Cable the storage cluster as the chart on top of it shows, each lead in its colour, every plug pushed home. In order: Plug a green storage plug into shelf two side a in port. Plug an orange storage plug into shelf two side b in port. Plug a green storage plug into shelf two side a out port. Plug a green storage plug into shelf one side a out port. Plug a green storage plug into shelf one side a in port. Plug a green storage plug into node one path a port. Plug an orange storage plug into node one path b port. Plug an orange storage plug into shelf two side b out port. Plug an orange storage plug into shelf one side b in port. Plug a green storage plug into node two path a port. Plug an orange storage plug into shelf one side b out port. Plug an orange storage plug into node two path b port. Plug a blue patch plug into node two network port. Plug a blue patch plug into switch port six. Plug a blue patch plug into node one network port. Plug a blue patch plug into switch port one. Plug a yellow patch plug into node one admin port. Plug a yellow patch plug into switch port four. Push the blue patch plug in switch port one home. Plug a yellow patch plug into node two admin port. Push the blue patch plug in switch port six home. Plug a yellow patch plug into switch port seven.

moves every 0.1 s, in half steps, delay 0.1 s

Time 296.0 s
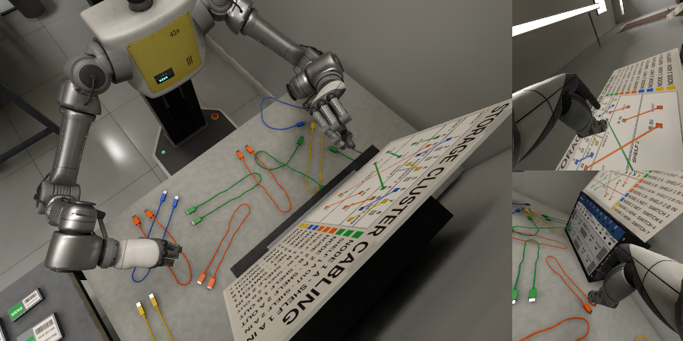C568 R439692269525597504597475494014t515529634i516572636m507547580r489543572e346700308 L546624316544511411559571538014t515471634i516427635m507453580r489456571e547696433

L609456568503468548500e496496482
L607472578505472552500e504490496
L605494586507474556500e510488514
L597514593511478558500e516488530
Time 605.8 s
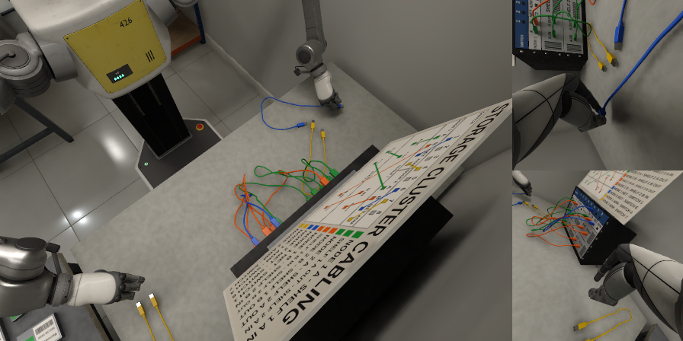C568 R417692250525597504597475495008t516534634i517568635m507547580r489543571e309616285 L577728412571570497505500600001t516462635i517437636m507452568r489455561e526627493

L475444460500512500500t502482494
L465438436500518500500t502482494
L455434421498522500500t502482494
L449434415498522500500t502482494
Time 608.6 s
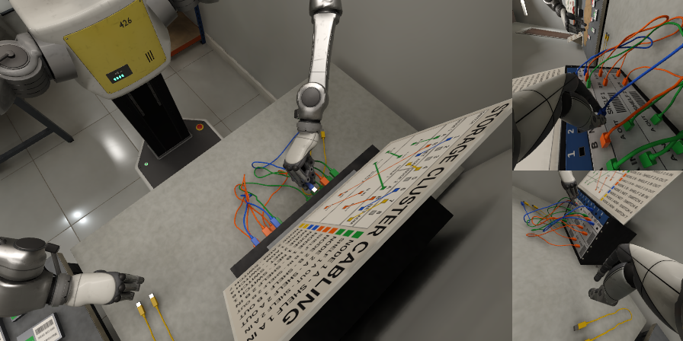C568 R417692250525597504597475495008t516534634i517568635m507547580r489543571e309616285 L534684313545570444577503564001t516462635i517437636m507451567r489453560e538616437

hold
L500498504
hold
hold
L502498500504500502500
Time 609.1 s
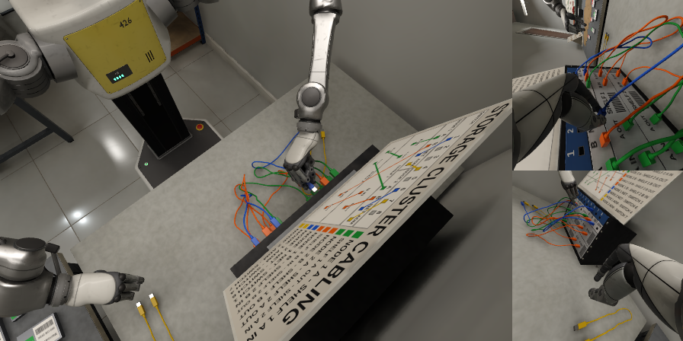C568 R417692250525597504597475495008t516534634i517568635m507547580r489543571e309616285 L534684314545570444577503564001t516462635i517437636m507451568r489453560e538617438

L504496500506498506500
L504492498508498508500
L506494496508498506500
L506494494504498504500t503480493i504520493
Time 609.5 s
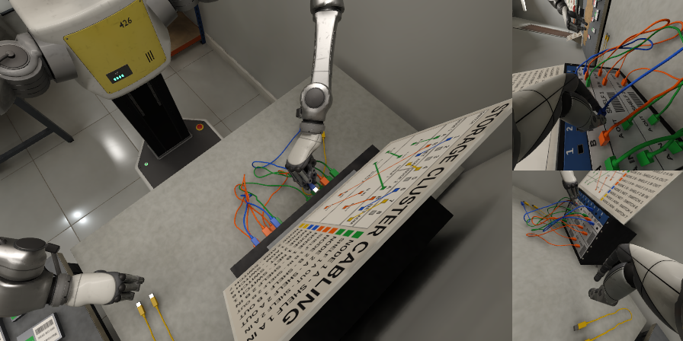C568 R417692250525597504597475495008t516534634i517568635m507547580r489543571e309616285 L535684313542574447576503565001t516462635i517437636m507451568r489453560e537613435

L508496492t502482493i503519493
L510500492t503482493
L508500494t503482494
L506498496t503480493i504521492
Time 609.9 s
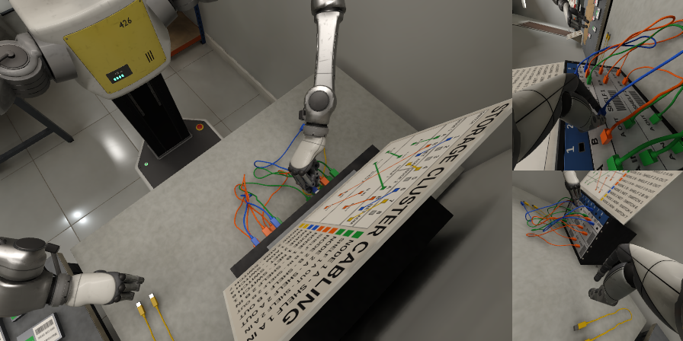C568 R417692250525597504597475495008t516534634i517568635m507547580r489543571e309616285 L537684311541575449575503566001t517461634i517437636m507451568r489453560e537612432

L504498500t503477491i504524490
Lt504474489i505527488
Lt504470487i502531485
Lt505467485i498534482
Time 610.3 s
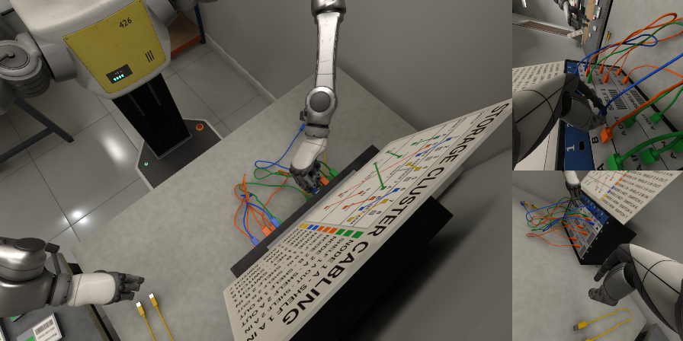C568 R417692250525597504597475495008t516534634i517568635m507547580r489543571e309616285 L537684311541575449575504566000t517461634i523437637m507451568r489453560e537612432

Lt506465483i504536480
Lt506464483
Lt506464483i506536481
L504498500t506464483
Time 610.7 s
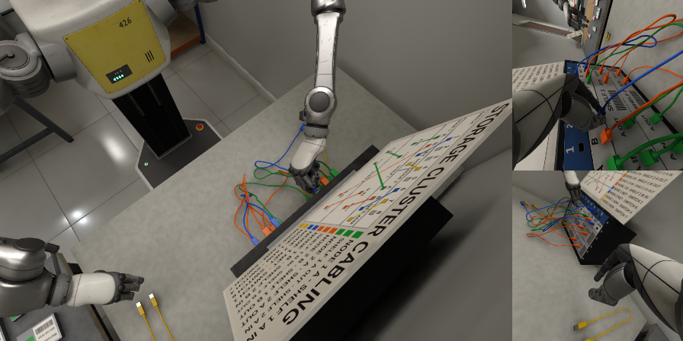C568 R417692250525597504597475495008t516534634i517568635m507547580r489543571e309616285 L537684311541575449575503566000t517461634i518438636m507451568r489453560e537612432

L508498498
L512500494
L512500492
L514500492
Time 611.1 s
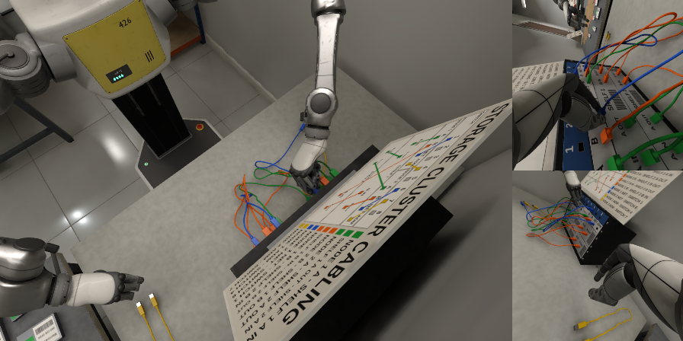C568 R417692250525597504597475495008t516534634i517568635m507547580r489543571e309616285 L537684310541575449576503565000t517461634i518438636m507451568r489453560e537613431

L514500494
hold
hold
hold
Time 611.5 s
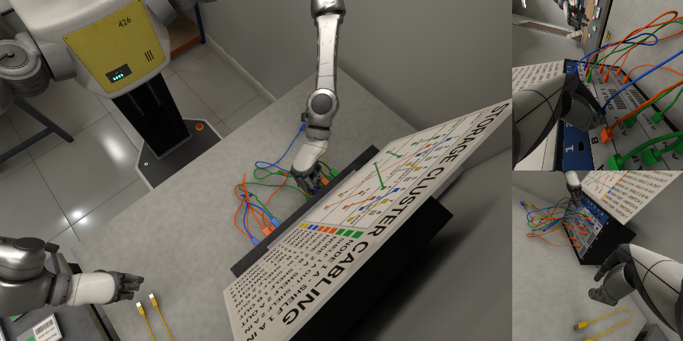C568 R417692250525597504597475495008t516534634i517568635m507547580r489543571e309616285 L538684309541575449576503565000t517461634i518438636m507451568r489453560e537613430

L514500494
L518500490
hold
L514502492t505465483
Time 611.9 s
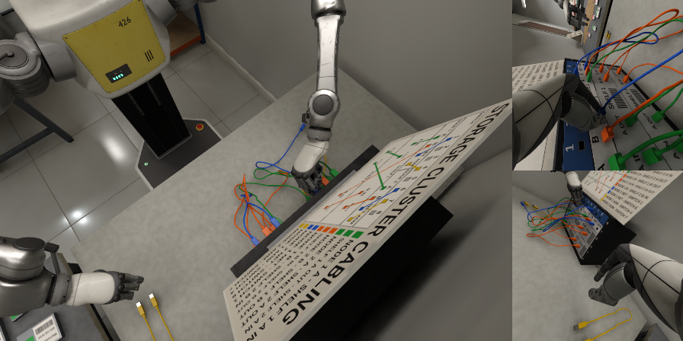C568 R417692250525597504597475495008t516534634i517568635m507547580r489543571e309616285 L538684309541576449576503565000t517461634i518438636m507451568r489453560e536613429

L514502492t505465483
Lt505465483
L512502494t505465483
L504500500t505465483
L498498506t505465483
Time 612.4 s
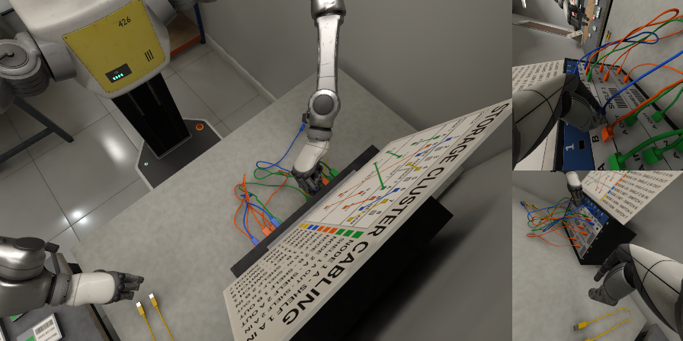C568 R417692250525597504597475495008t516534634i517568635m507547580r489543571e309616285 L539684309541575449576503565000t517461634i518438636m507451568r489453560e536613429

L498498506t505465483
L498498504t505465483
Lt504465483
Lt504464483
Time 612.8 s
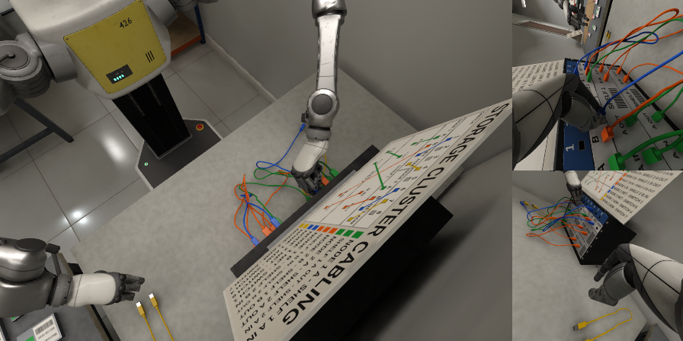C568 R417692249525597504597475495008t516534634i517568635m507547580r489543571e309616285 L538684309542575449575503566000t517461634i517438636m507451568r489453560e537613430

Lt504464483
Lt504464483
L498498504t504464483
Lt504464483
Lt504464483
Lt504464483
Lt504464483
Lt504464483
Lt502481493i503519492
Lt500501500i500501500
Li500499500
hold
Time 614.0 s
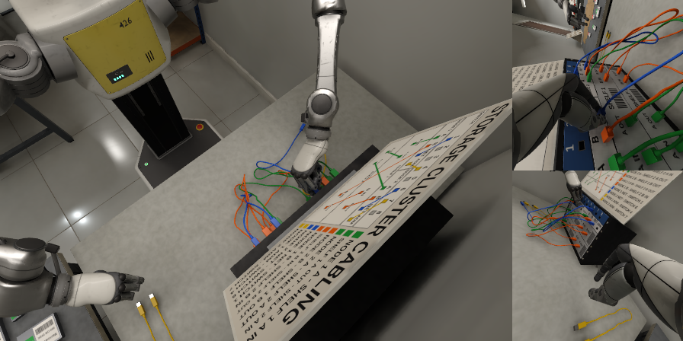C568 R417692250525597504597475495008t516534634i517568635m507547580r489543571e309616285 L538684309542575449575503566002t516462635i517437636m507451568r489453560e537613431

Lt500500499i500500499
Li500500499
Lt499504499i499496499
Lt499505500i499495499m500499504r500502505
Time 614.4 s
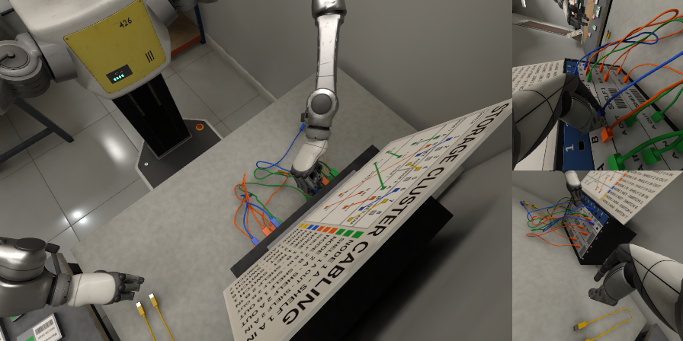C568 R417692250525597504597475495008t516534634i517568635m507547580r489543571e309616285 L538684309542575449575503566005t516464634i517435636m507451568r489453560e537613431

Lt499504500m500502507
Lt500501500i500499500m500504507r500501506
L494492510m500501507r500501506
L484480522i500502500r500501505
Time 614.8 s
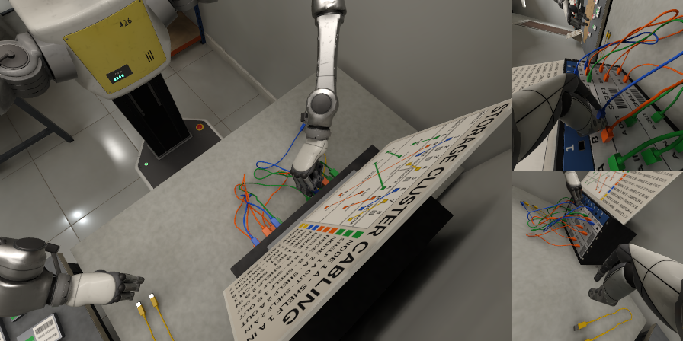C568 R417692250525597504597475495008t516534634i517568635m507547580r489543571e309616285 L538684310542575449575503566009t516467634i516430635m507454575r489455566e537613431

L475470536500498500500m500499504r500502504
L469464548500494500500r500501502
L473474558500480500500m500500502
L487494564500462498500e484442522
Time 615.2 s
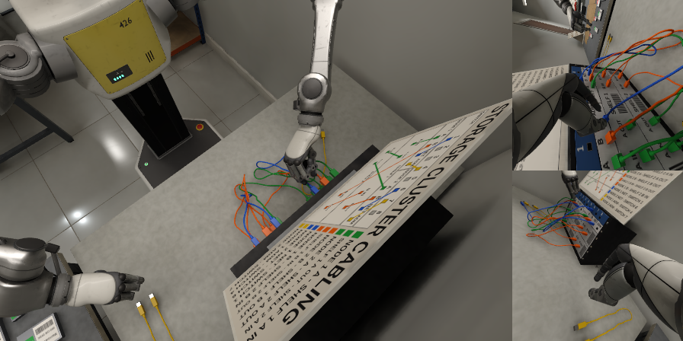C568 R417692250525597504597475495008t516534634i517568635m507547580r489543571e309616285 L533678318544575450572503569009t516467634i516432635m507453579r489457571e536606437

L499510570500446498500e482442508
L505520576500436498500e488466504
L507532584500430498500e502504506
L509542588502428496500e514538502
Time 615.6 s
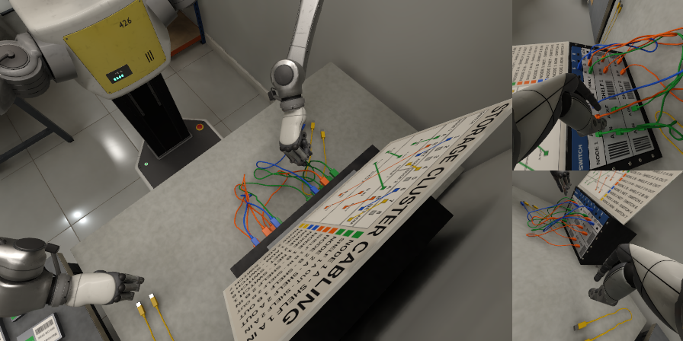C568 R417692250525597504597475495008t516534634i517568635m507547580r489543571e309616285 L533681334561574472539504592009t516467634i516432635m507453580r489457571e533596442

L509548588504428496500e518560488
L509556586504428496500
L509562584504428496500
L511568584504428496500
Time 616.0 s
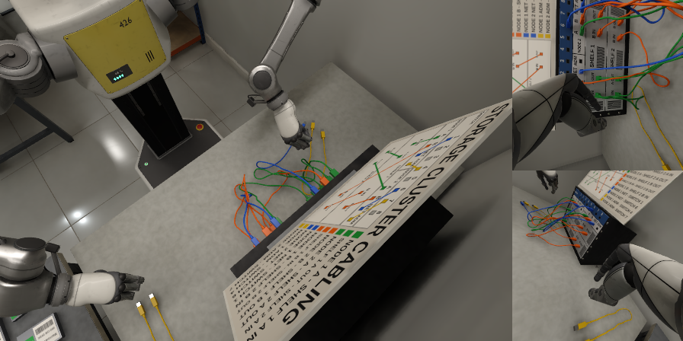C568 R417692250525597504597475495008t516534634i517568635m507547580r489543571e309616285 L536693356567573512480502598009t516467634i516432635m507453580r489457571e536608439

L511576584504428496500e505558440
L513584586504428496500e503566444
L513584582504432498500e501568456
L513582574504438498500e502566468
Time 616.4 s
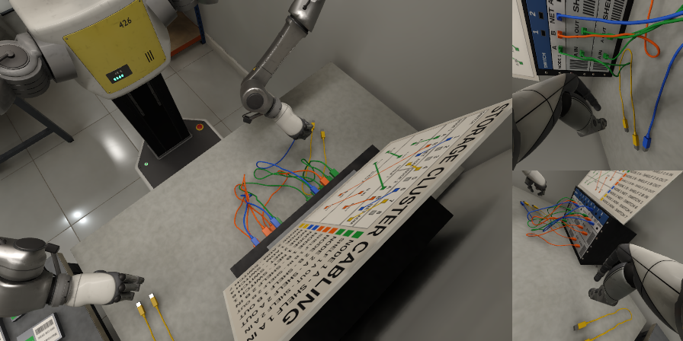C568 R417692249525597504597475495008t516534634i517568635m507547580r489543571e309616285 L538708373556572542439501579009t516467634i516432635m507453580r489457571e537617432

L511570560504450498500e498552470
L507550542502464500500e498530478
L504528526502478500500
L500512512
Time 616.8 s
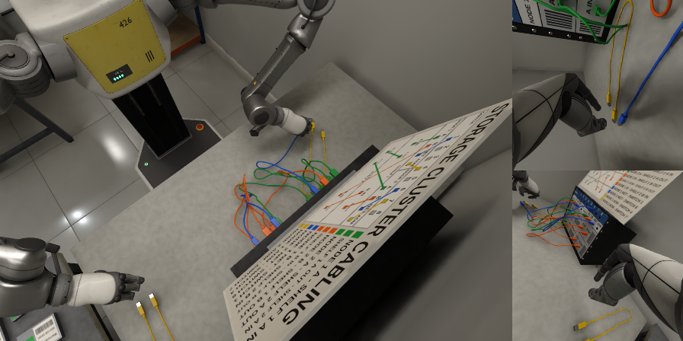C568 R417692250525597504597475495008t516534634i517568635m507547580r489543571e309616285 L540721385539571559416500555009t516467634i516432635m507453580r489457571e537627427

L500504504500498500500
L500500500
hold
hold
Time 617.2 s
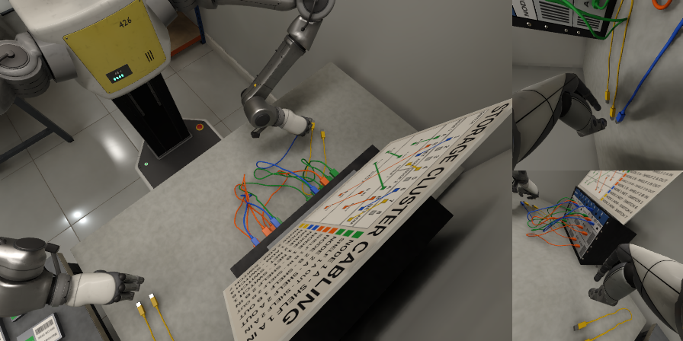C568 R417692250525597504597475495008t516534634i517568635m507547580r489543571e309616285 L540722386538570560415500553009t516467634i516432635m507453580r489457571e537629426

hold
L500500500
hold
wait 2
L504516510500498500500t500497499i500504499
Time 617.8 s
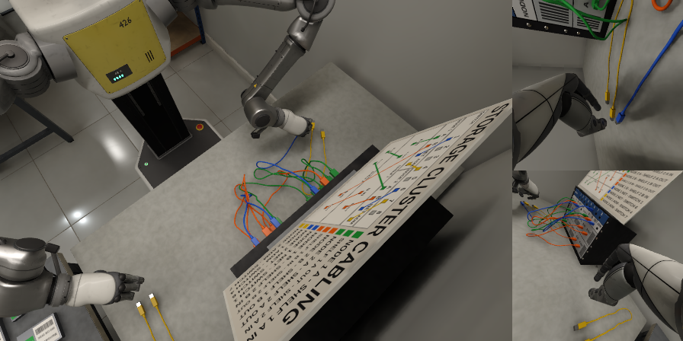C568 R417692250525597504597475495008t516534634i517568635m507547580r489543571e309616285 L540722385538570560415500553009t516467634i516432635m507453580r489457571e537629426

L508534518500494500500t500500501i500499500
L512550524498492500500t500496499i501505499
L514556524498492500500t500501501i500498501
L510548518t500501500e498530496
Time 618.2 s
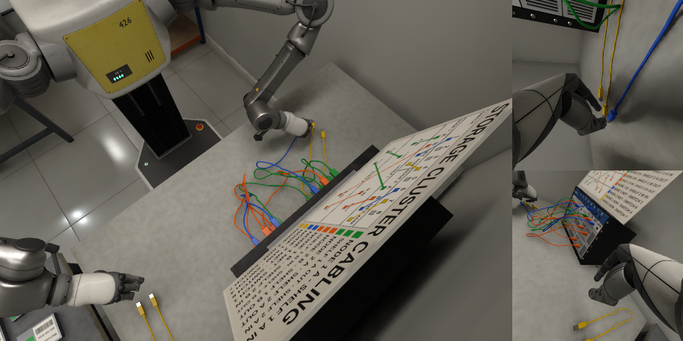C568 R417692250525597504597475495008t516534634i517568635m507547580r489543571e309616285 L542730389535570562413500549006t516465634i517434635m507453580r489457571e537633427

L502534508e496522488
L500518504
hold
hold
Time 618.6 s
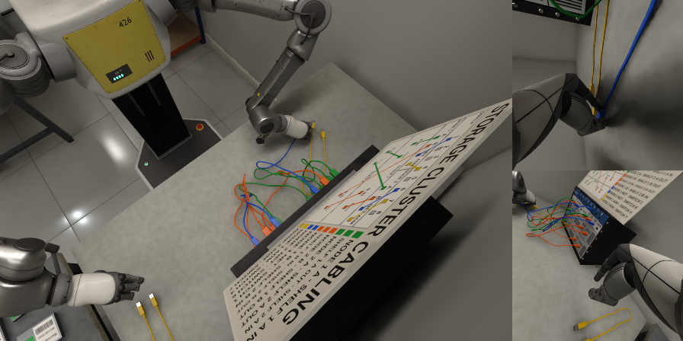C568 R417692250525597504597475495008t516534634i517568635m507547580r489543571e309616285 L543736390535570562412501548008t516467634i517433635m507453580r489457571e537638426

Li500499500
Lt500499500i500502500
Lt501496500i501505500
hold
Lt501495500i501506500
L498502504t501496500i501507499
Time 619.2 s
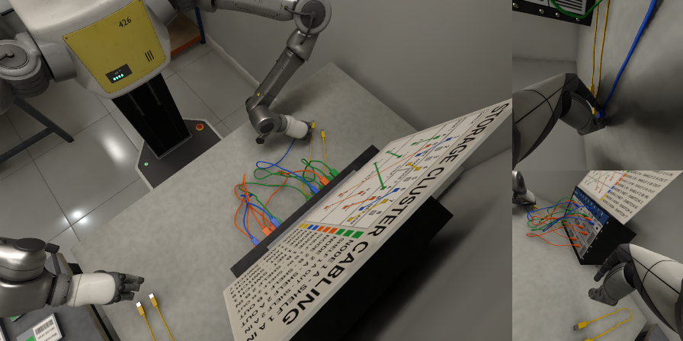C568 R417692250525597504597475495008t516534634i517568635m507547580r489543571e309616285 L543736390535570562412501548006t516465634i517434636m507453580r489457571e537638426

Lt501496500i501508499
Lt501495500i501509499
Lt500499500i500503499
Lt501490496i502513495m500500499r500500499
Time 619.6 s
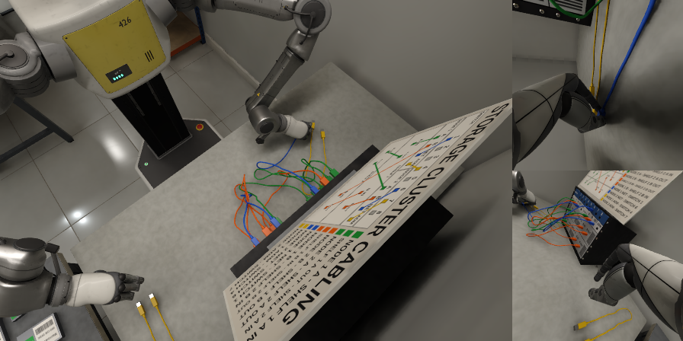C568 R417692250525597504597475495008t516534634i517568635m507547580r489543571e309616285 L543736390535570562412501548001t516463635i517437637m507453580r489457571e537638426

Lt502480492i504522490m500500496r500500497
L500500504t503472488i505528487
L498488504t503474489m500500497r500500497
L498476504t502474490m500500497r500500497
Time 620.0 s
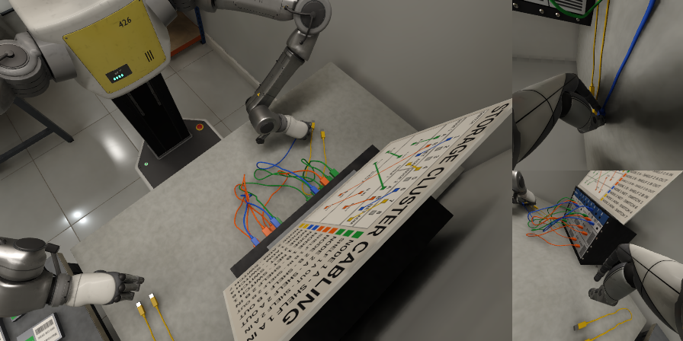C568 R417692250525597504597475495008t516534634i517568635m507547580r489543571e309616285 L543736390535570562412501548000t517461634i517439636m507453577r489457569e537638426

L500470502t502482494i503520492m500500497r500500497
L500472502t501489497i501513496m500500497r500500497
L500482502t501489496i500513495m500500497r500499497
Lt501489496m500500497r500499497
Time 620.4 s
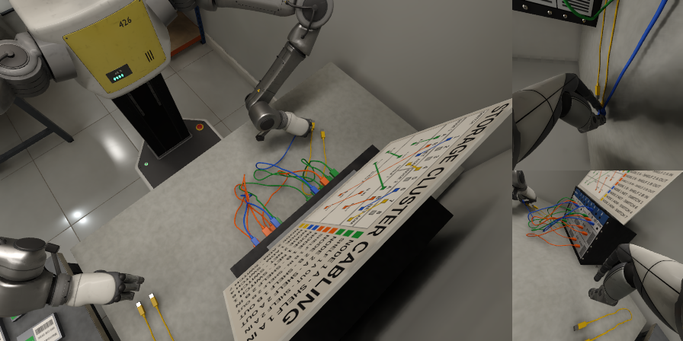C568 R417692250525597504597475495008t516534634i517568635m507547580r489543571e309616285 L543731391534571562412501548000t517461634i520439636m507453573r489457565e538635428

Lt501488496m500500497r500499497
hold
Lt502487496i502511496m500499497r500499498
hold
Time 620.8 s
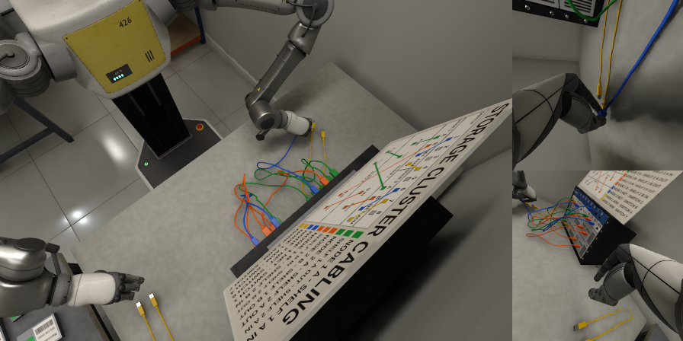C568 R417692250525597504597475495008t516534634i517568635m507547580r489543571e309616285 L543730390534571562412500548000t516462634i517439635m507452570r489455562e538634428

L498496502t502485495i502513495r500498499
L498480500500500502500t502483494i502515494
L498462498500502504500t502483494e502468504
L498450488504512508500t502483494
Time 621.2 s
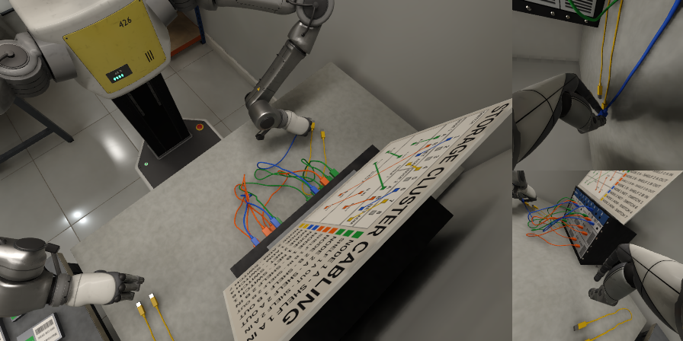C568 R417692250525597504597475495008t516534634i517568635m507547580r489543571e309616285 L543728390534571562412499548000t516462634i517439635m507451568r489453560e538631429

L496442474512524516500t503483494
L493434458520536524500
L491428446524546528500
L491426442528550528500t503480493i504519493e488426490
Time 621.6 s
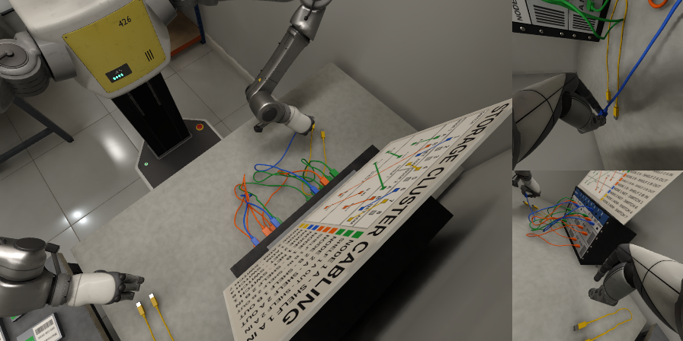C568 R417692250525597504597475495008t516534634i517568635m507547580r489543571e309616285 L542717385537569562423486562000t517462634i517439635m507451568r489453560e538622430

L491426442532550528500t503477491i504522491e484426482
L489424442536552523500t504473489i505525488e482432476
L489424442538552519500t504471487i503529485e477438464
L489428442538552515500t505468485i505532483e475446456
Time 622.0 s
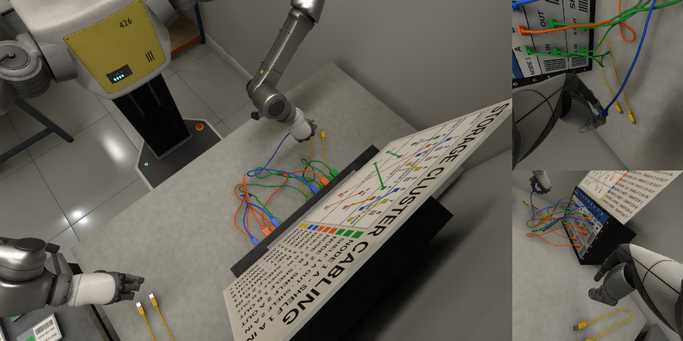C568 R417692250525597504597475495008t516534634i517568635m507547580r489543571e309616285 L540701372548562562456456578000t517461634i519439636m507451568r489453560e535606427

L487430442540552511500t505466484i507532483e471450448
L487430444542550507500t505466484e467452442
L487432444542550503500t505466484e465458440
L487440444542552499500t505466484e463466439
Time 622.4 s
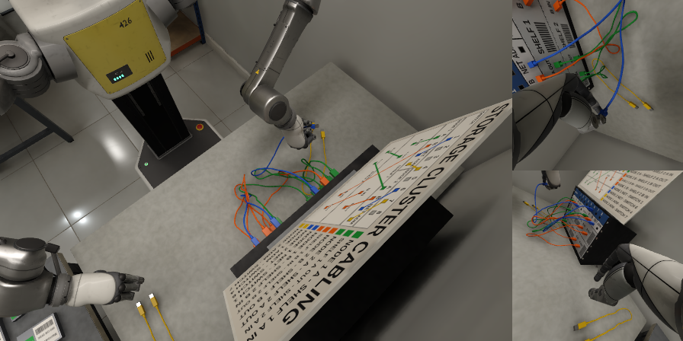C568 R417692250525597504597475495008t516534634i517568635m507547580r489543571e309616285 L538683357569547556494427568000t517461634i517440635m507452568r489453560e526592414

L487450446542552493500t505466484
L489466448542550489500t505466484
L489480450540550485500t505469486i506530485
L491494450538550481500t504474489i505525488
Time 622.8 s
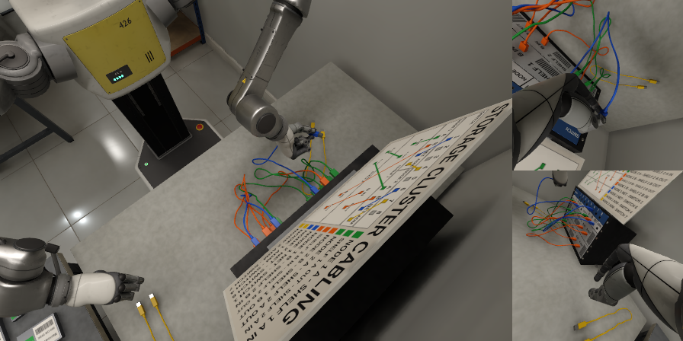C568 R417692249525597504597475495008t516534634i517568635m507547580r489543571e309616285 L537674345587530540510411545000t517461634i517439635m507452568r489453560e520588405

L491506450536550479500t504471487i505528486
L491512454532546478500t504474489i505525488
L495512458526542478500t504471487i505528486e471514450
L511512456518530484500t505468485i506532484
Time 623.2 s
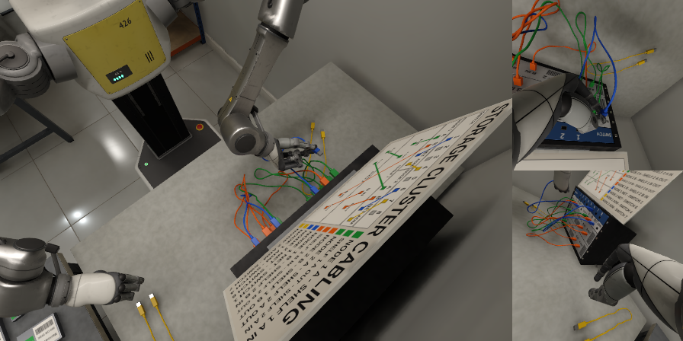C568 R417692249525597504597475495008t516534634i517568635m507547580r489543571e309616285 L535673333599508511507401516000t517461634i518439636m507452568r489453560e514590392

L525510454510518490500t504471487i505528486
L529508462t504474489i504525488
L526506472t504471487i505529486
L516502486t505468485i506532483
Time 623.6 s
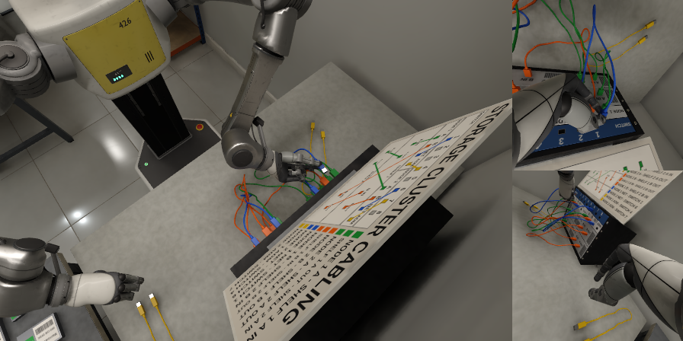C568 R417692249525597504597475495008t516534634i517568635m507547580r489543571e309616285 L539675322600499496499400506000t517461634i518439636m507452568r489453560e510594385

Lt505470486i505531484
Lt504478491i503523490m500499499r500500499
Lt503485495i502515494
hold
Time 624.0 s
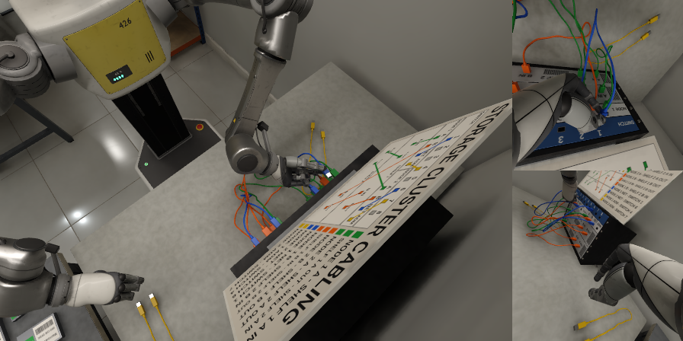C568 R417692250525597504597475495008t516534634i517568635m507547580r489543571e309616285 L541676320600500496500400506000t517461634i519439636m507451567r489453560e511595385

Li501516494
Lm500501500r500500501
L500498506
hold
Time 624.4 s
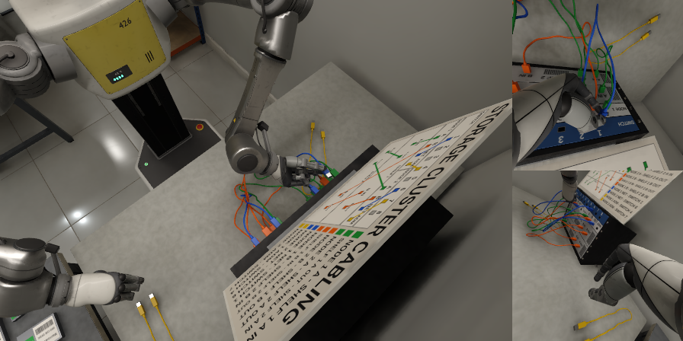C568 R417692249525597504597475495008t516534634i517568635m507547580r489543571e309616285 L541676320600500496500400506000t517461634i517438636m507451567r489453559e511595385

hold
hold
hold
hold
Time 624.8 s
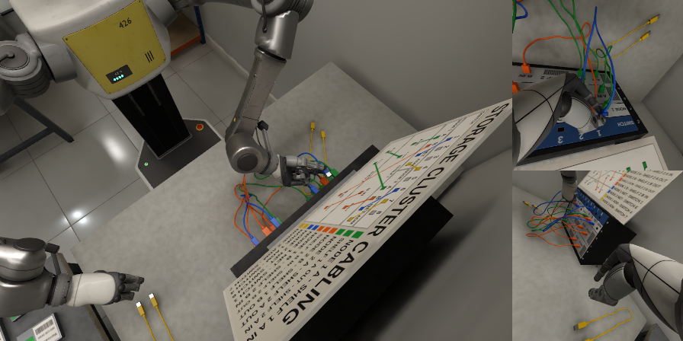C568 R417692250525597504597475495008t516534634i517568635m507547580r489543571e309616285 L541676320600500496500400506000t517461634i517439636m507451567r489453560e511595385

hold
hold
hold
hold
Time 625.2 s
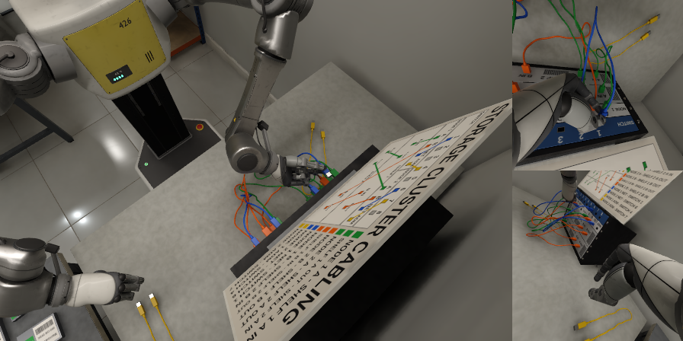C568 R417692249525597504597475495008t516534634i517568635m507547580r489543571e309616285 L541676320600500496500400506000t517461634i517439636m507451567r489453560e511595385

L488498518
L473498536
L459498555498498502500t503483494i503518493m500500501
L455500567496494504500t504479492i504521491e504482516
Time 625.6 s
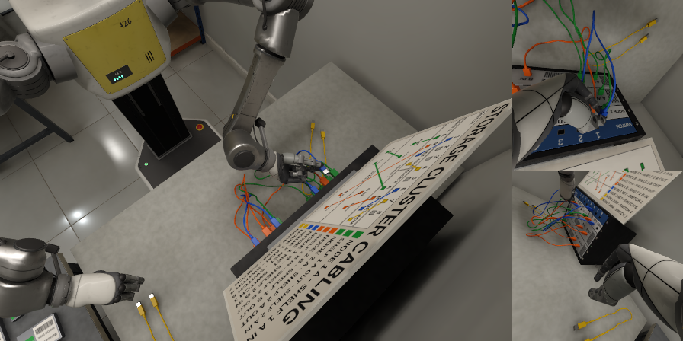C568 R417692249525597504597475495008t516534634i517568635m507547580r489543571e309616285 L538676323600500496500400506000t517461634i517439636m507451567r489453560e511594386

L467504566488480510500t504476490i505525489
L485506562480466518500t505473488i506528487
L503512556472456524500t505470486i506530485
L513514554466448524500t506467484i507533482
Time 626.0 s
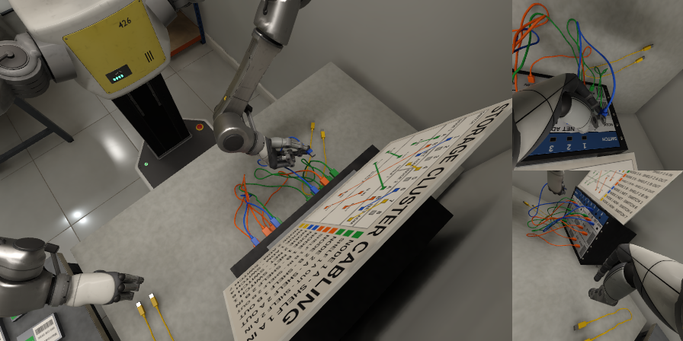C568 R417692250525597504597475495008t516534634i517568635m507547580r489543571e309616285 L531677337599508509506401515000t517461634i517439636m507451568r489453560e514591392

L517516554462446521500t505470487i506531485
L517520554460446517500t504478492i504523490m500500499r500500499
L517526554458448513500t503485495i503516494e537518559
L519530556456448509500e535518564
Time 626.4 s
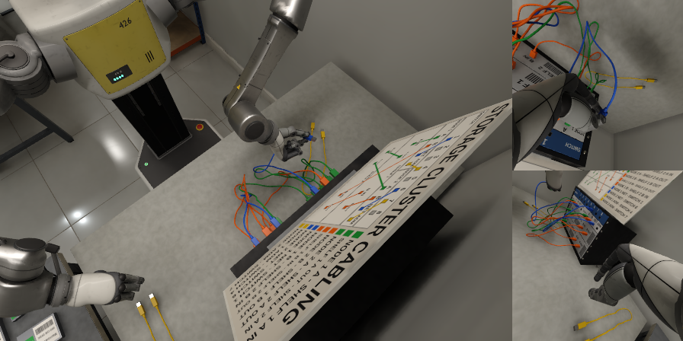C568 R417692250525597504597475495008t516534634i517568635m507547580r489543571e309616285 L534682349587530540509411545000t517460634i518439636m507451568r489453560e523593404

L519534556456448505500t504482493i501520491e533524562
L517540558456448501500t504478491i503523490r500500501
L517544558456448495500t505474489i505526488
L517546558456446491500t505471487i506529486
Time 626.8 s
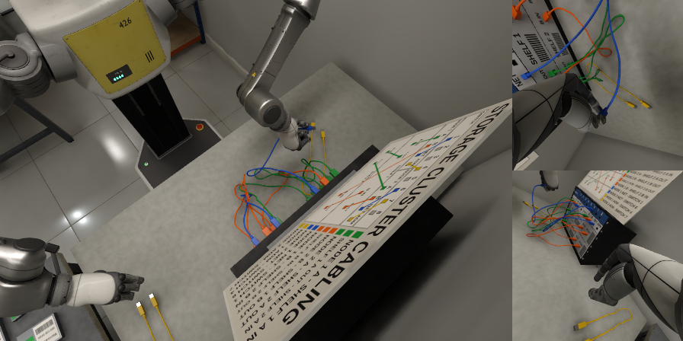C568 R417692250525597504597475495008t516534634i517568635m507547580r489543571e309616285 L537690362565549557489431571000t517461634i517439636m507451567r489453559e530598419

L517550558458446487500t506468485i507532484m500500501
L517554560460448483500t506467484i507533482
L515560560462448479500t506467484e514556522
L515566560466448474500t506467484
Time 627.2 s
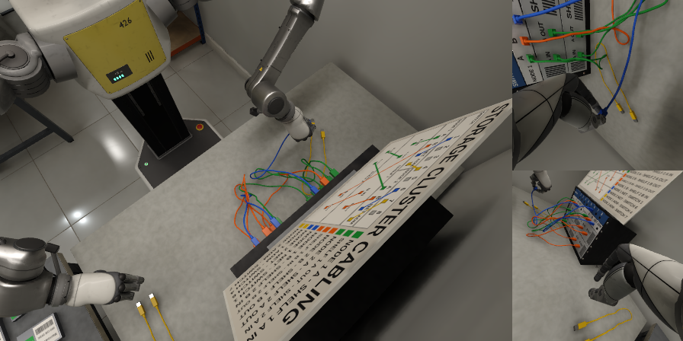C568 R417692250525597504597475495008t516534634i517568635m507547580r489543571e309616285 L540704376545565562449462577000t517460634i517439636m507452568r489453560e536611431

L515570558468448470500
L513572556472450468500
L509572544480460474500
L506570530486472482500e500564478
